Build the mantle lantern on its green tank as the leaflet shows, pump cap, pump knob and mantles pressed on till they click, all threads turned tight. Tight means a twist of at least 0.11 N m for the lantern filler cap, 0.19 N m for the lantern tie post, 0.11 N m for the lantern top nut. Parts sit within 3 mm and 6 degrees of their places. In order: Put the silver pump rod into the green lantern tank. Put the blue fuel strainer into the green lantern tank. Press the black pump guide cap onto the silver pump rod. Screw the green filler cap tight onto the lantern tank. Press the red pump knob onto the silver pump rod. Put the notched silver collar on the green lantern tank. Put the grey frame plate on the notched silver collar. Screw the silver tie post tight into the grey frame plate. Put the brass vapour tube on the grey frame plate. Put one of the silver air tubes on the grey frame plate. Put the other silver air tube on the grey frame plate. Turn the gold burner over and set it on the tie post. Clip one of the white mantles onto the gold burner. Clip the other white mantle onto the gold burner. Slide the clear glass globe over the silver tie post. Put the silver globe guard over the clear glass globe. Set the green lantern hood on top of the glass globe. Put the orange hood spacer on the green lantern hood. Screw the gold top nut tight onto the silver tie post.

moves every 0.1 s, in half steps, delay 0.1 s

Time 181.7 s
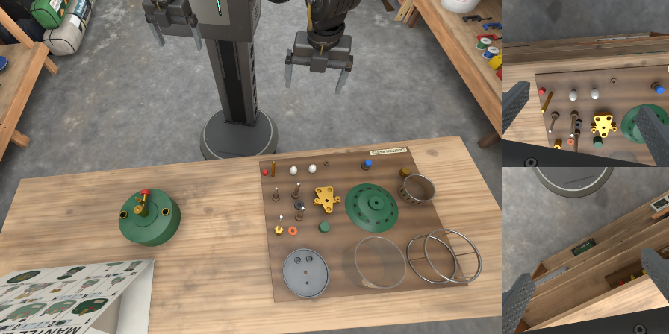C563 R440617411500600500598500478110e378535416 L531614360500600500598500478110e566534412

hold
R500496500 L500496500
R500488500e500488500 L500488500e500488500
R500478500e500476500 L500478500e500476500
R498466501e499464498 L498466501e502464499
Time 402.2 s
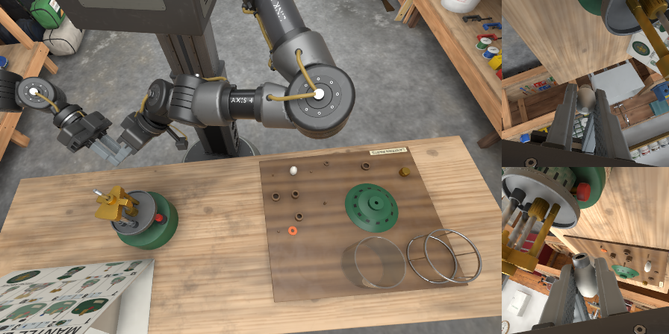C563 R409632322564561453515550585021e299587358 L409628324425561476486450415019e523577315

hold
hold
hold
hold
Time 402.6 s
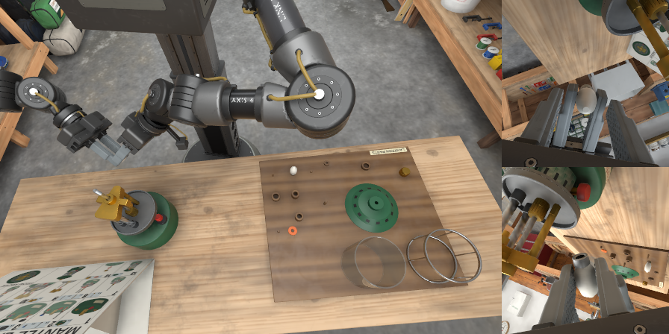C563 R409632322564561453515550585021e299587358 L410628324425561476486450415046e523577316

L510490502
L528476505499502498500
L531468497491512486500
L517470479481524469500
R499500498493496503500e498496501 L499476459475538454500
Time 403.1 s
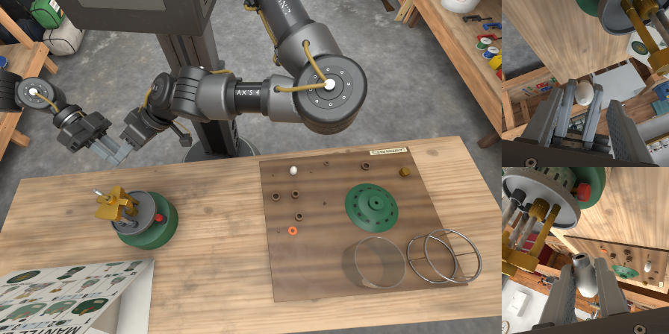C563 R409632322564561453515550585021e299587358 L414624324426563477482449416046e525571315

R490502493480488509500 L491480447473546446500e401352457
R486504489463480515500 L490476441473552442500
R485506487448474522500 L493474442478556442500
R487506486436470527500 L496474444483558444500
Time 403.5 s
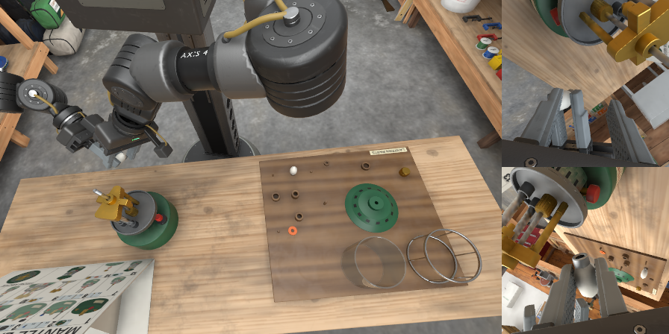C563 R408632321564559450505561579021e298588361 L413620315445582484441448438046e508544306

R485506483425468534500 L496472444487562447500
R482506480421468539500 L495474447490564450500
R479508479418470542500e493554562 L494474448496562453500
R478508481417474545500e499548555 L493476451501558455500e390444524
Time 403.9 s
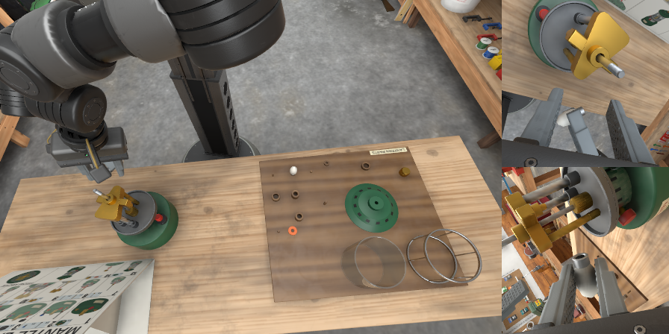C563 R405634317565546439474588540021e295599373 L413615304473596492407472476046e488527307

R478506481418478547500e502542547 L495480456504554461500e392456528
R481504482419482548500e506536541 L497502469504540474500e414484520
R483506482420484550500 L500540485503520488500
R485508483420488550500 L504562494500506496500
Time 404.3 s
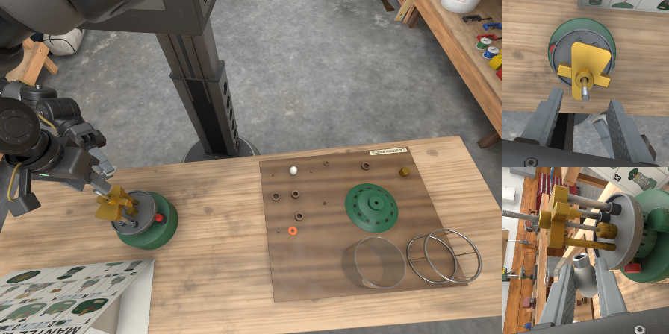C563 R400635313564529429444581483021e295607382 L411612295498600500401498511046e468519311

R485508481422492551500 L505564497
R484506483429496550500 L502548499
R484506485434498548500 L499536503
R494510478445500538500e523518492 L499522503
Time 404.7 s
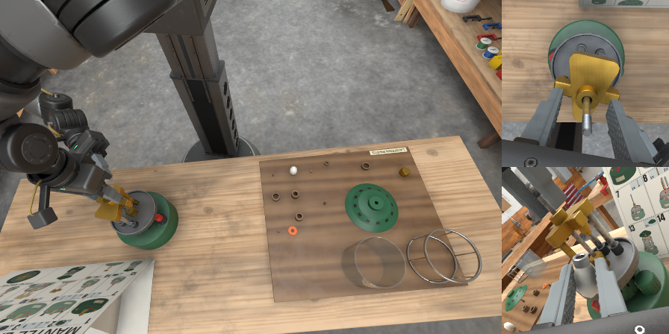C563 R397636310562511422425537446021e298613387 L412623294500600500401500514046e465526309

R512518464460502527500
R528520450475502518500
R536520448
R534512454
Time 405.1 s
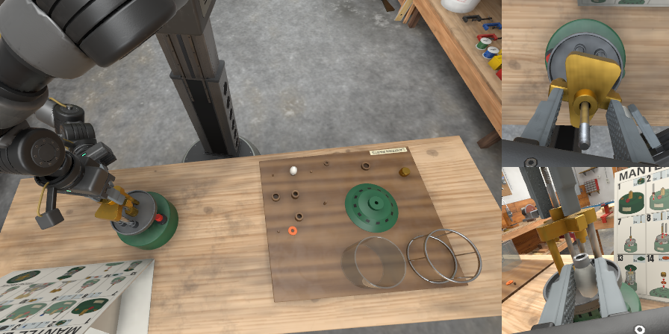C563 R398639303560500420420503440021e304617384 L411626294500600500401500514046e465528309

R529506462
R522502470
R517500479
R511500486
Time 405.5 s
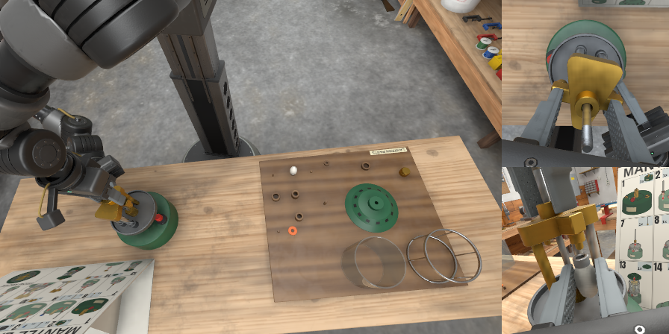C563 R404641295560500420420502440021e312619378 L412626294500600500401500514046e465528309

hold
L500500500
hold
hold
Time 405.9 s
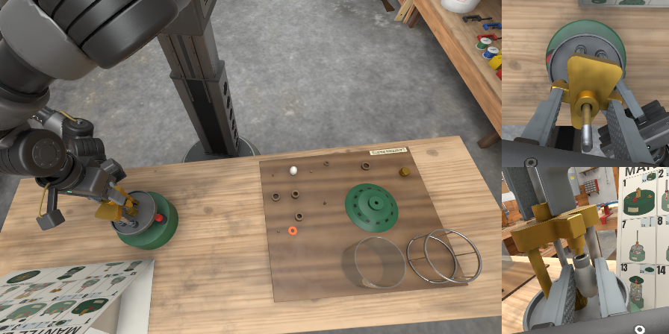C563 R406641293560500420420502440021e313619377 L412626294500600500401500514046e465528309

hold
R497498503 L500504500
R497496503 L501506497
R496494502 L500508500
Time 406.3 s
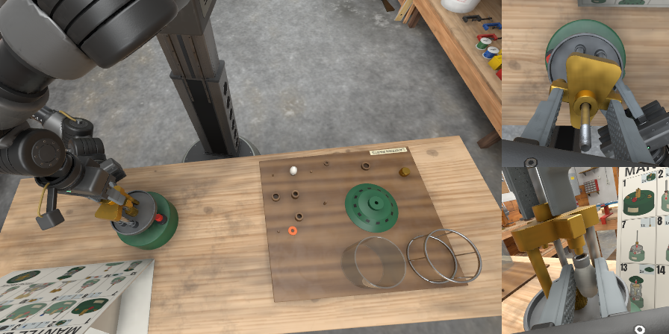C563 R405641293560500420420502440021e313619377 L411626294500600500401500514046e465529309

R498492501 L500506500
R500492500 L500508500
R500492500 L500510500
R500490500 L500514500
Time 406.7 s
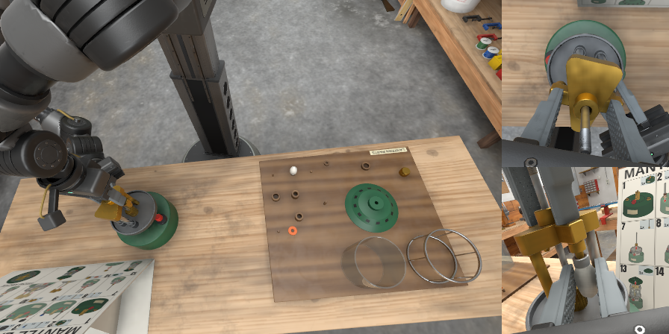C563 R405640293560500420420502440021e312619377 L411627294500600500401500514046e465529309

R500488500 L500516500
R500492500
R499490498
R499486498
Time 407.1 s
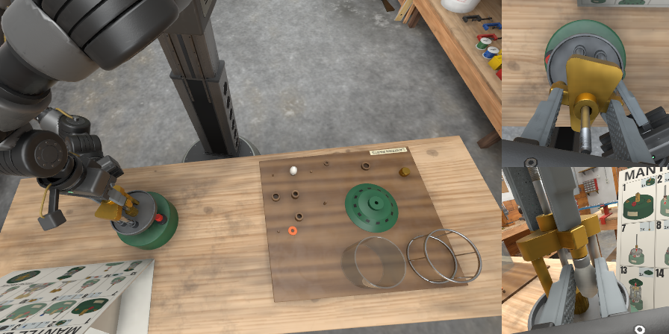C563 R405639294560501420420502440021e311618377 L411627294500600500401500514046e465529309

R499484498
hold
hold
R500492500 L500512500
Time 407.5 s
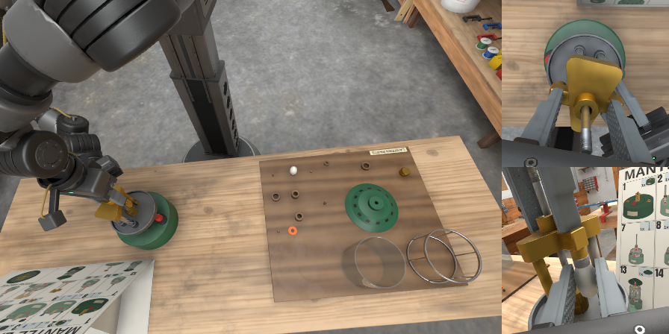C563 R405638293560502420420502440021e311618377 L411627294499600500401499514046e465529309

R500498500 L500508500
R500502500 L500506500
R500504500 L500504500
L500502500
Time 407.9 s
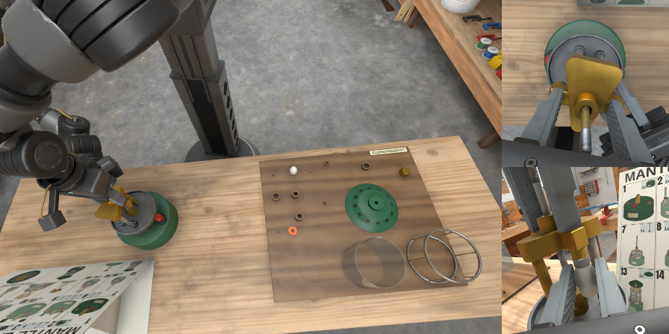C563 R405638293560500420420502440021e311618377 L411627294500600500401499514046e465529309

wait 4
R499506503
hold
R498508501
hold
hold
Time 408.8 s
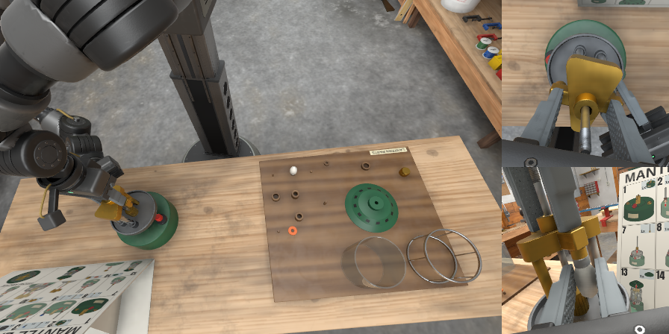C563 R405639293560499420420502440021e312618377 L411627294500600500401500514046e464529309

R498508501501500502510
hold
hold
hold
R497500503 L500498500
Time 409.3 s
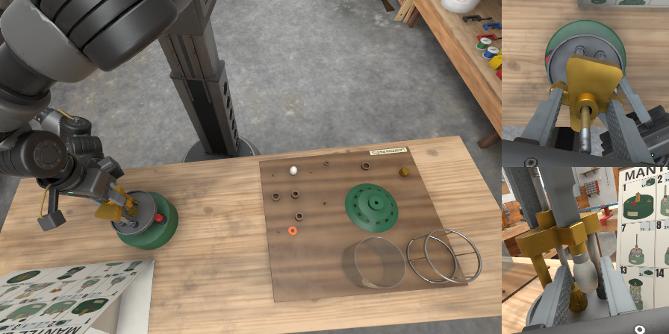C563 R405640293560499420420501440031e312619377 L411627294500600500401500514046e465529309

R485498520 L500476500
R472500539504500498500 L500448500
R466498551518494483500 L501418502
R471494553537486465500e445470525 L504400505e515428517
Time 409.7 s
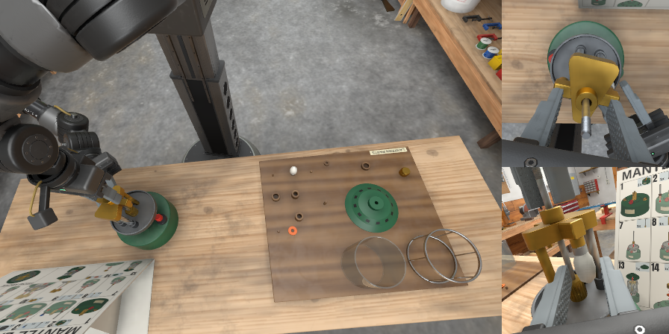C563 R401640298560501420420504440031e308618380 L411620294500600500401500514046e465526309

R481490544556480450500e445458514 L530404513
R490490535570478441500e451456507 L560428521
R495490531579478437500e456458505 L592482528
R497490532580480439500e461462502 L612536532
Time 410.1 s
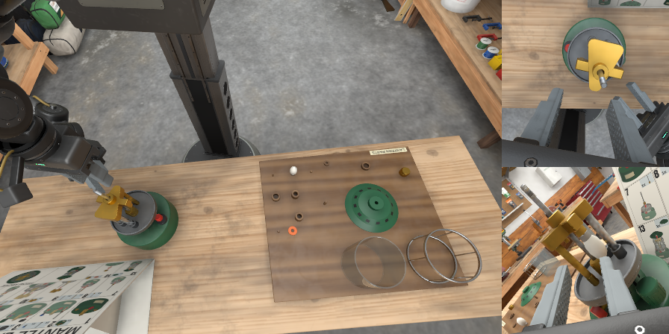C563 R397638307572508431439555443031e298611384 L419603297500600499401500514046e473513312

R496488530583480442500 L618564536
R495488531584480444500 L614568538502502499500
R491486533587480445500 L613568540
R490486535589480448500 L611566541e599540501
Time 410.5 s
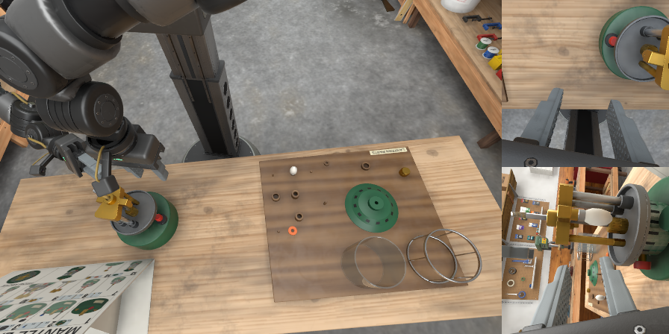C563 R396636314584511447476596483031e291604385 L442616304500600500401500515046e494517310

R492484535589478450500 L613566540e596542507
R494484534589478455500 L615566540e598546512
R495486531585480461500 L615568540500502500500e606552520
R493486528581480465500 L615568540e617572530
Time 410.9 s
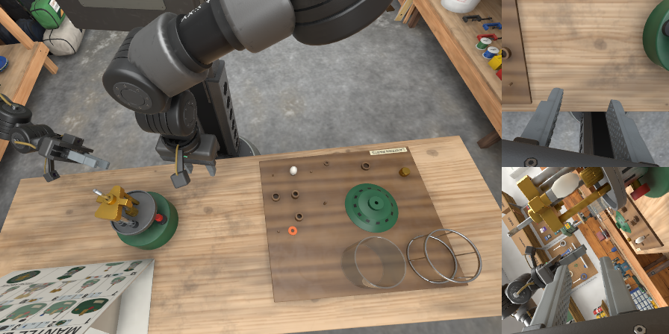C563 R395632321594508467507590543031e288600385 L465629312500600500401500515046e514526311

R493488523570482470500 L612566539e618576541
R494488520557484476500 L612566539e615582555
R497492517543488484500 L612566539e615572568
R497494512531492490500 L613568540e612568581
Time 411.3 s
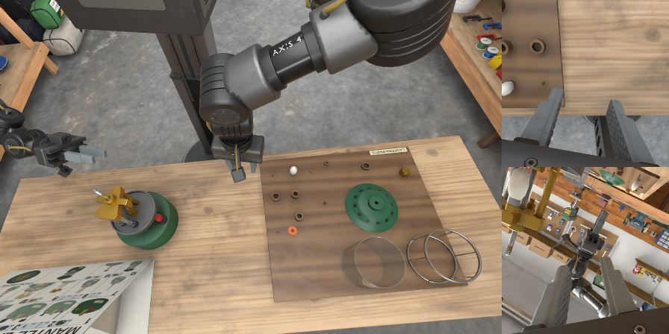C563 R393630325598502480515559579031e287599385 L488643320500600500401500516046e538541319

R499494507515496495500 L612564537500502500500e607560594
R499500503505498497500 L607562537
L594552532
L579546528
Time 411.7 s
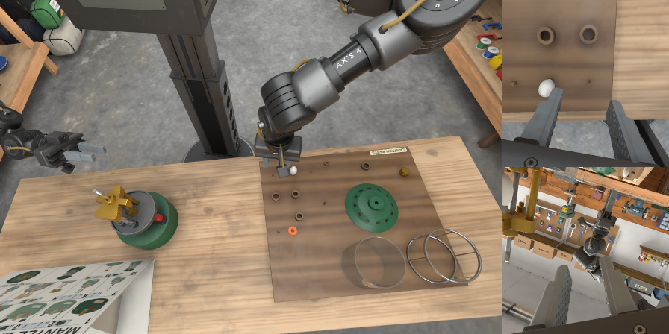C563 R393629326599500483514549586031e287600386 L510656328500600500401500517046e559554337

L560536521
L544526515
L524514509
hold
